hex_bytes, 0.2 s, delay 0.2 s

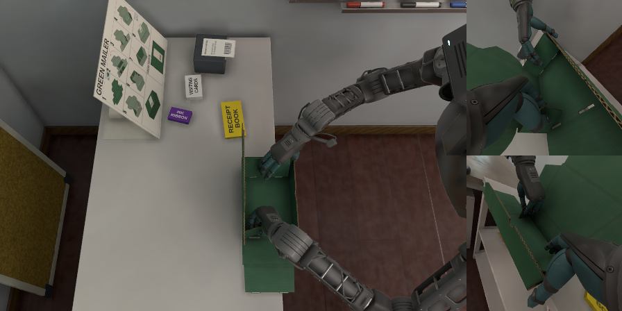R 147 1324 613, -9 100 -4, -83 -10 -55, 96, tips 15 -10 123, 21 106 124, 4 106 125, -12 110 121. L 74 1327 416, -38 93 -3, 17 3 -99, 0, tips 15 -33 122, 21 -44 124, 4 -43 123, -12 -43 119. Base. Camera 2147, 0 90 44, 100 0 0

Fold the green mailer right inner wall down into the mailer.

7C47EF8157DD7E772F000800800800800800800800800800800800800800800800800800800FFF800800800800800800800800800800800800800800800
